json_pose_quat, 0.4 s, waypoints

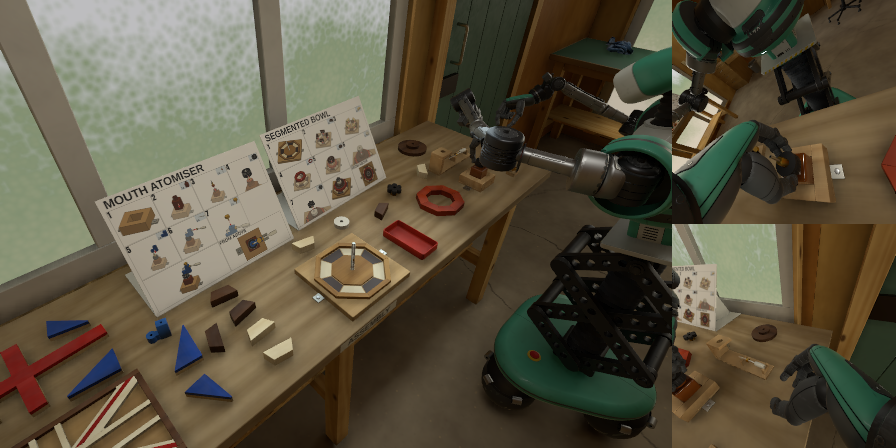R 573 -187 128, -10 64 -76, 99 15 0, 16, tips 15 26 125, 15 69 126, 6 44 74, -10 40 66, -21 39 60. L 511 61 89, 0 -1 -100, 91 42 -1, 29, tips 15 -24 124, 24 -69 125, 6 -68 125, -10 -43 56, -22 -42 51. Base. Camera -19 1269 789, 56 -54 -63, -69 -73 1
{"right": {"position": [0.573, -0.187, 0.128], "rotation": [0.261, -0.612, -0.712, -0.225], "gripper": 0.016, "thumb": [0.015, 0.026, 0.125], "index": [0.015, 0.069, 0.126], "middle": [0.006, 0.044, 0.074], "ring": [-0.010, 0.040, 0.066], "little": [-0.021, 0.039, 0.060]}, "left": {"position": [0.511, 0.061, 0.089], "rotation": [0.000, 0.538, 0.843, -0.004], "gripper": 0.029, "thumb": [0.015, -0.024, 0.124], "index": [0.024, -0.069, 0.125], "middle": [0.006, -0.068, 0.125], "ring": [-0.010, -0.043, 0.056], "little": [-0.022, -0.042, 0.051]}, "base": [0.000, 0.000, 0.000]}

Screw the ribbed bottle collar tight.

{"right": {"position": [0.573, -0.188, 0.128], "gripper": 0.015, "thumb": [0.015, 0.025, 0.125], "index": [0.015, 0.068, 0.126], "middle": [0.006, 0.043, 0.074], "little": [-0.021, 0.040, 0.060]}, "left": {"position": [0.511, 0.060, 0.089], "rotation": [0.001, 0.526, 0.851, -0.002], "gripper": 0.016, "thumb": [0.015, -0.025, 0.124], "index": [0.024, -0.068, 0.125], "middle": [0.006, -0.067, 0.125], "ring": [-0.010, -0.043, 0.055], "little": [-0.021, -0.042, 0.051]}}
